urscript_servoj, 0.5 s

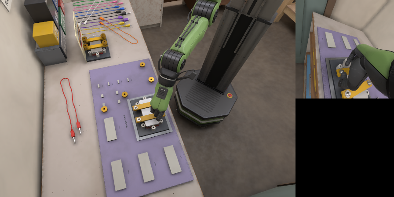R joints 44 -7 49 -56 -9, 710 -63 67, 1 0 -100, 98 21 1, 12, tips 18 28 106, 18 66 108, 6 44 74, -10 40 66. Torso joints 804. Base. Camera 1007 78 728, -42 -29 -86, -59 81 1
servoj([0.7656, -0.1286, 0.8581, -0.9752, -0.1503])
rq_move(223)
set_thumb([0.018, 0.028, 0.106])
set_index([0.018, 0.066, 0.108])
set_middle([0.006, 0.044, 0.074])
set_ring([-0.010, 0.040, 0.066])
set_torso([0.804])
set_base([0.000, 0.000, 0.0000])

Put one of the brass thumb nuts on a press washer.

servoj([0.7639, -0.1323, 0.9160, -1.0323, -0.1503])
set_index([0.017, 0.066, 0.107])
set_base([0.000, 0.000, 0.0002])
